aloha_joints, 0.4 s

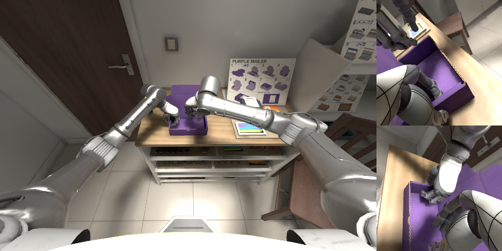R joints 56 34 -60 108 47 -78 24, 628 -37 947, 1 -24 -97, 63 76 -18, 26, tips 15 30 134, 25 71 135, 7 72 135, -11 72 131. L joints 43 22 -30 82 63 -87 -48, 663 105 854, 1 14 -99, -1 99 14, 4, tips 17 -39 133, 25 -59 133, 7 -60 133, -12 -60 131. Torso joints 777. Base. Head 0 50. Camera 131 0 1471, 64 0 -77, 0 -100 0
[0.749, 0.376, -0.532, 1.433, 1.094, -1.518, -0.835, 0.04, 0.017, -0.039, 0.133, 0.025, -0.059, 0.133, 0.007, -0.060, 0.133, -0.012, -0.060, 0.131, 0.975, 0.597, -1.048, 1.887, 0.821, -1.357, 0.411, 0.25, 0.015, 0.030, 0.134, 0.025, 0.071, 0.135, 0.007, 0.072, 0.135, -0.011, 0.072, 0.131, 0.777, 0.000, 0.000, 0.000, 0.002, 0.871]

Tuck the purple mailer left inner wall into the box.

[0.746, 0.371, -0.536, 1.412, 1.094, -1.508, -0.848, 0.00, 0.019, -0.066, 0.121, 0.023, -0.050, 0.129, 0.006, -0.058, 0.132, -0.012, -0.057, 0.130, 0.906, 0.496, -1.083, 1.951, 0.486, -1.447, 0.759, 0.24, 0.015, 0.031, 0.134, 0.025, 0.072, 0.135, 0.007, 0.071, 0.135, -0.011, 0.072, 0.131, 0.777, 0.000, 0.000, 0.000, 0.005, 0.870]
